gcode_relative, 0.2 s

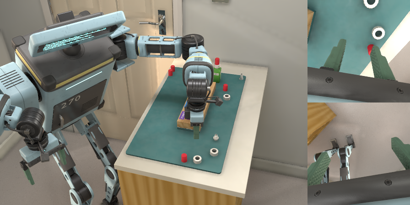R 385 -314 194, 0 0 -100, 0 -100 0, 110. L 557 228 121, -1 0 -100, 68 -73 -1, 45. Base. Camera 1263 -571 1074, -61 51 -60, 68 73 -6

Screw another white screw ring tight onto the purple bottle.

T2 G91 G1 X22.4 Y-18.9 Z-27.0
